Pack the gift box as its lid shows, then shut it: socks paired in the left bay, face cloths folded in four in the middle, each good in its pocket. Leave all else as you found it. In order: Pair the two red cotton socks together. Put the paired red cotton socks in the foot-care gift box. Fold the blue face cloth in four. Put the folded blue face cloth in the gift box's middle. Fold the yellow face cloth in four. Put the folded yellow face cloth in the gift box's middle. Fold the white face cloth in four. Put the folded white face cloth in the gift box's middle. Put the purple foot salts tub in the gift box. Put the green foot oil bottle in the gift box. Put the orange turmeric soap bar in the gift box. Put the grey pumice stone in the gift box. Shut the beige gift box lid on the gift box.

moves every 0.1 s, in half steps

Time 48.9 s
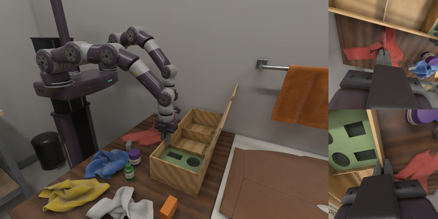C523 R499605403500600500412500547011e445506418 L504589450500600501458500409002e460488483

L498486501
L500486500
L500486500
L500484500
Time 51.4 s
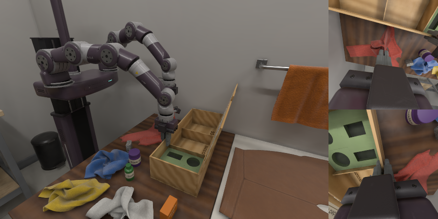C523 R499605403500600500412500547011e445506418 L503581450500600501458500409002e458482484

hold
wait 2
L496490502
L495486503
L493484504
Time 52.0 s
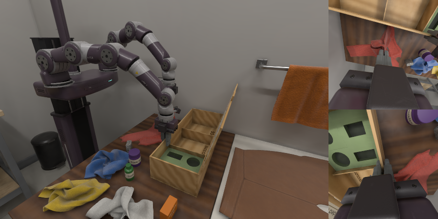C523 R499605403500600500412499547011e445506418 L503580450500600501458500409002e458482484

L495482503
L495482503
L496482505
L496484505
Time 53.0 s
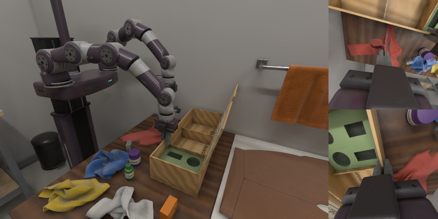C523 R499605403500600500412499547011e445506418 L502578451500600501458500409002e457479485

L495480503
L496478505
L494478505
L494480505
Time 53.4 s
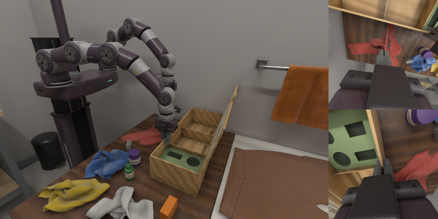C523 R499604403500600500411499546011e445506418 L502576451500600500458500409002e456478485

L496482505
hold
hold
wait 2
L496482502
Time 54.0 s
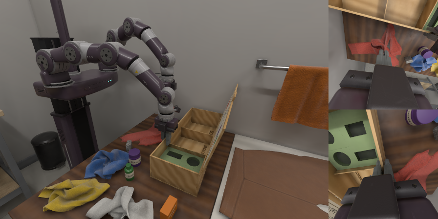C523 R499604403500600500411499546011e445505418 L502576451500600501458500409002e456477485

L495478503
L495476503
L496476505
L494474505
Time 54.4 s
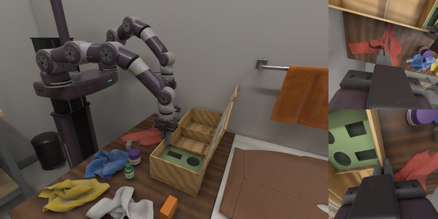C523 R499604403500600501411500546011e445505418 L501574452500600500458500409002e455476486

L494474505
hold
hold
hold
hold
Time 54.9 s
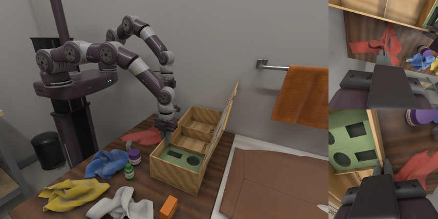C523 R499604403500600500411499546011e445505418 L501573452500600500458500409002e455475486

L496480502
L495476503
L495472503
L496472505
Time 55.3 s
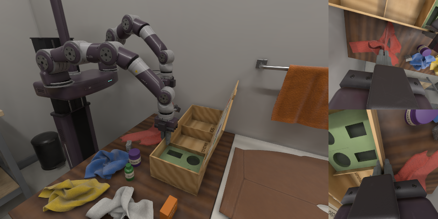C523 R499603403500600501411499546011e445505418 L500571452500600500458500409002e454474486

L494472505
L494474505
hold
L496480502
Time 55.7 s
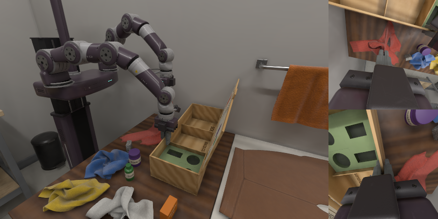C523 R499604403499600501411499547011e445505418 L500570452500600500458500409002e454473487

hold
hold
hold
L496480502
L496476505
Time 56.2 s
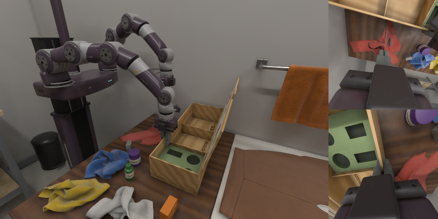C523 R499604403499600501412499547011e445505418 L500570452500600500458500409002e454473487

L494472505
L494472505
L493472504
L495474503
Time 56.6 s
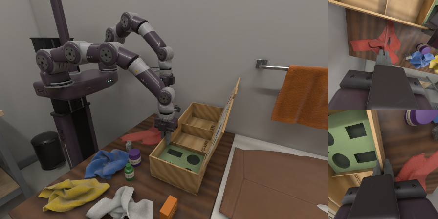C523 R499603403499600501412499547011e445505418 L499568453500600500458500409002e453471487

L495476503
hold
hold
L497480504
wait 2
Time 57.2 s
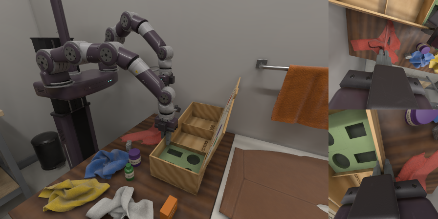C523 R499603403499600501412499547011e445505418 L499567453500600501458500409002e453471488

L498488501
L500494500
L503500501
L504502500
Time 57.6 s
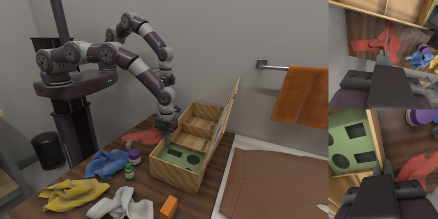C523 R499604403499600501412499547011e445505418 L500569452500600501458501409002e453472487

L504504500
L504504498
L504506498
L504508498
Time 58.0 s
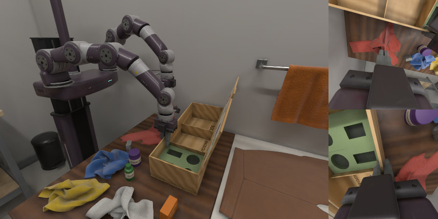C523 R498605403499600501412499547011e445506418 L501572452500600501458501409002e455475486

L504510500
L504512500
L504512498
L504512498
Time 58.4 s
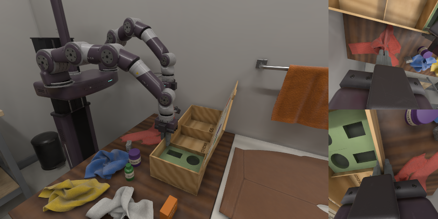C523 R499606403498600500411498546011e445507418 L502576451500600501458500409002e456478485

L501512497
L502512499
L502512499
L504516498
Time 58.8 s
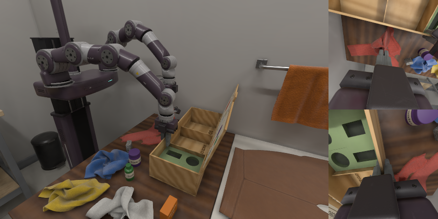C523 R499606403498600500411499546011e445507418 L503579450500600501458500409002e457481484

L502530499
R500494500 L502542499
L500546500
L498540501
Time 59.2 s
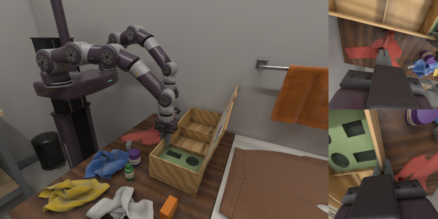C523 R498606403498600500411498546011e445507418 L504587450499600501458501409002e459487483

L498522501
L496508502
hold
hold
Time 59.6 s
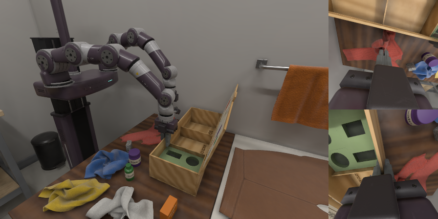C523 R498606403498600500411498546011e445507418 L504590450500600501458500409002e460489482

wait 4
R500496500
R500498500
R502500499
R502502499
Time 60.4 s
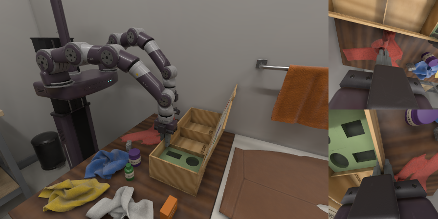C523 R498607403499600501411498546011e445508418 L504590450500600501458500409002e460489482

R502502499
R502502499
R501502502
R498504501
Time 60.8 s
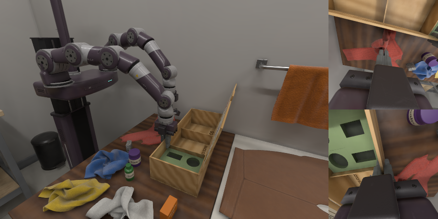C523 R499608403500600500411500546011e445509418 L504590450500600501458500409002e460489482

hold
hold
R498498501500500500500
hold
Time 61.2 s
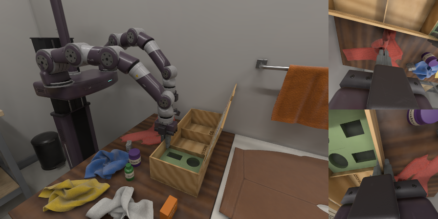C523 R499608403500600500411500546011e445509418 L504590450500600501458500409002e460489482

hold
hold
R498498501500500500524
hold
hold
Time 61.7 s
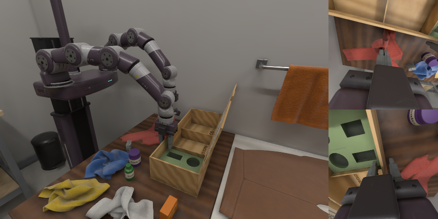C523 R499608403500600500411500546035e445509418 L504590450500600501458500409002e460489482

hold
hold
hold
hold
R497492504500502500500 L489506501500506500500
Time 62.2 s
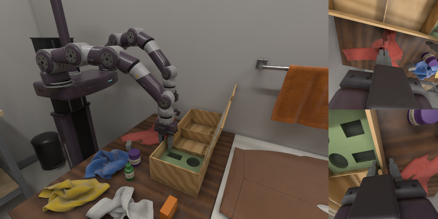C523 R499608403500600500411500546035e445509418 L504590450500600501457500409002e460489482

R498484505500504500500 L479518502500514500500
R499472507 L466528504500522500500
R500464509500504500500 L458534506499528498500
R500458509 L455538505499530498500
